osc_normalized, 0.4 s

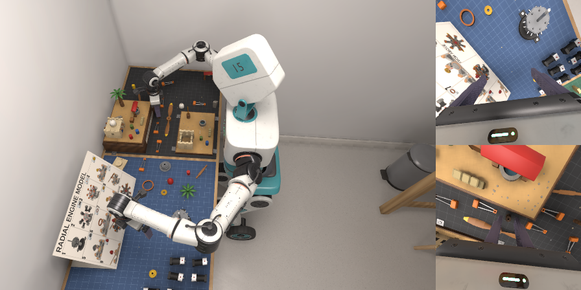R 515 -254 49, 0 0 -100, 25 -97 0, 33. L 480 421 168, 0 0 -100, -88 47 0, 128. Base. Camera 185 723 1314, -1 -53 -85, -100 -5 4

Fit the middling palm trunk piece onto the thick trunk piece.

[-0.001, 0.004, -0.158, -0.001, 0.004, 0.000, 0.86, 0.000, 0.000, 0.000, 0.000, 0.000, 0.000, -1.00, 0.000, 0.000, 0.000]
